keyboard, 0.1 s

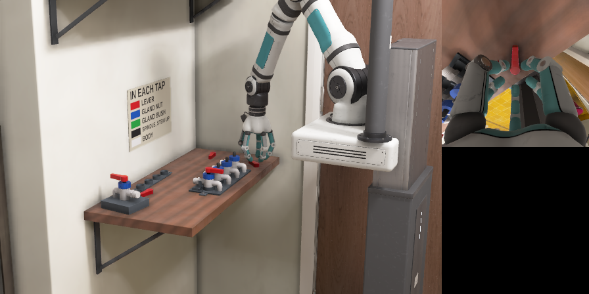R 126 626 2274, 0 100 0, 88 0 -48, 44, tips 0 -30 146, 28 -9 147, 17 24 147, -18 24 147, -29 -9 147. Base. Camera 666, 0 25 97, 100 0 0

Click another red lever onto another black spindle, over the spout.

-
